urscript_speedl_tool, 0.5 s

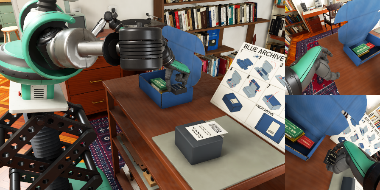R 127 438 912, -1 100 -1, 90 1 45, 31, tips 15 17 124, 16 81 125, 6 45 63, -10 42 56, -22 41 51. L -63 407 1335, 12 88 -45, -96 -1 -28, 44, tips 15 -6 124, 15 -87 126, 6 -43 74, -10 -40 66, -21 -39 60. Base. Camera 1298, -1 46 89, 100 2 0

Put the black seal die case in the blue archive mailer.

speedl(in_tool([0.214, 0.088, 0.031, -0.01, 0.01, 0.06]), a=5) # right
rq_move(214) # right
set_thumb([0.003, 0.001, 0.000]) # right
set_index([0.000, 0.000, 0.000]) # right
set_middle([0.000, 0.000, 0.000]) # right
set_ring([-0.002, 0.002, -0.002]) # right
set_little([0.000, 0.000, 0.000]) # right
speedl(in_tool([0.000, 0.000, 0.000, 0.00, 0.00, 0.00]), a=5) # left
rq_move(140) # left
set_thumb([0.000, 0.000, 0.000]) # left
set_index([0.000, 0.000, 0.000]) # left
set_middle([0.000, 0.000, 0.000]) # left
set_ring([0.000, 0.000, 0.000]) # left
set_little([0.000, 0.000, 0.000]) # left
set_base([0.000, 0.000, 0.000])
